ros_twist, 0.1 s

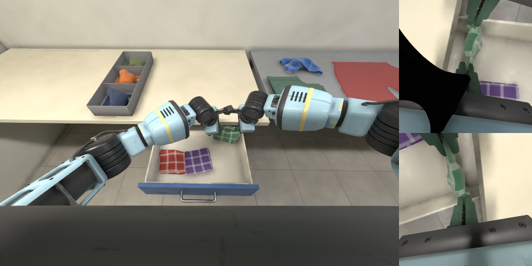R 583 -185 819, 30 0 -95, 95 1 30, 3. L 581 -92 815, 29 -42 -86, -95 0 -31, 4. Base. Head 0 54. Camera 163 0 1351, 59 0 -81, 0 -100 0

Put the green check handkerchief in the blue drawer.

right_twist: {linear: {x: 0.000, y: 0.000, z: 0.000}, angular: {x: 0.00, y: 0.00, z: 0.00}}
right_gripper: {position: 0.005}
left_twist: {linear: {x: 0.000, y: 0.000, z: 0.000}, angular: {x: 0.00, y: 0.00, z: 0.00}}
left_gripper: {position: 0.006}
cmd_vel: {linear: {x: 0.000, y: 0.000}, angular: {z: 0.00}}
head: {pan: 0.00, tilt: 0.00}
